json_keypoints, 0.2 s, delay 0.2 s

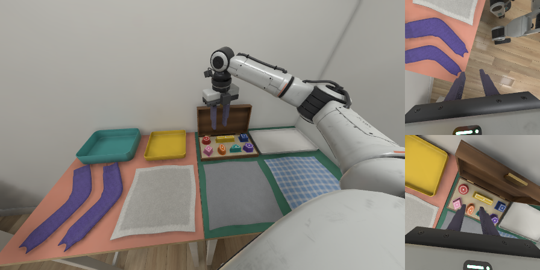R 527 -359 929, 3 -7 -100, -14 -99 7, 41. L 400 300 934, 0 0 -100, -100 0 0, 44. Base. Head -31 39. Camera 143 -44 1272, 66 -40 -64, -51 -86 0
{"right": {"points": [522.5, -350.8, 1048.3, 530.8, -329.3, 926.6, 522.2, -389.4, 930.7]}, "left": {"points": [400.1, 300.3, 1054.3, 367.8, 300.0, 934.4, 431.9, 300.3, 934.2]}, "base": [0.0, 0.0, 0.000], "head": [-0.539, 0.689]}

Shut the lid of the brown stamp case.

{"right": {"points": [557.7, -413.1, 1100.2, 597.7, -382.0, 982.1, 563.7, -467.3, 983.8]}, "left": {"points": [400.3, 300.2, 1054.2, 368.0, 300.0, 934.3, 432.1, 300.3, 934.2]}, "base": [0.0, -0.1, 0.000]}
